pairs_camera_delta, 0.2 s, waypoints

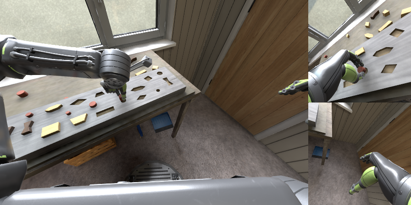R 458 8 331, 0 62 78, 12 -78 62, 96, tips 15 -12 123, 21 106 124, 4 106 125, -13 107 122, -28 104 102. L -143 -32 454, -1 63 78, 60 62 -50, 17, tips 14 -30 124, 24 -60 125, 6 -63 125, -10 -43 56, -22 -42 51. Base. Head -2 51. Camera 424, 0 -63 -78

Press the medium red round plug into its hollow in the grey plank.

R: position x=+0 y=+0 z=+0 | L: position x=-1 y=+1 z=+0 grip=-15 thumb thumb_x=+1 thumb_y=-11 thumb_z=-3 index index_x=-1 index_y=+3 index_z=-1 middle middle_x=+0 middle_y=+7 middle_z=-3 ring ring_x=+0 ring_y=+0 ring_z=+0 little little_x=+1 little_y=+1 little_z=+1 | base forward=+0 left=+0 turn_left=+0.0
